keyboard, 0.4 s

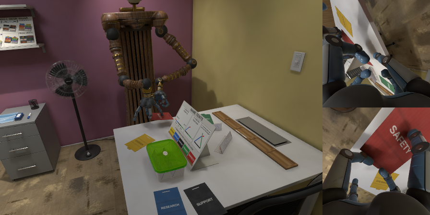R -141 714 1367, -2 100 0, 30 0 -95, 29, tips 0 -24 162, 115 0 177, 0 24 162, -116 0 177. L -54 734 1552, -3 69 -73, -48 63 61, 15, tips 0 0 179, 35 0 132, 0 -34 132, -34 0 132. Base. Camera 814, -2 42 91, 100 5 0

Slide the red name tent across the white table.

R> d2 f56 q1 x15
